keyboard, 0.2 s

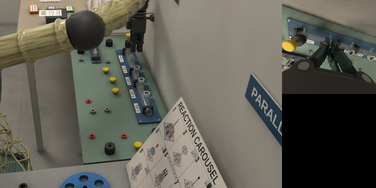R 29 766 1429, 0 100 0, 20 0 -98, 6. Camera 881, 4 58 82, 100 -7 0

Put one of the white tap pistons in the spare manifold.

> z30
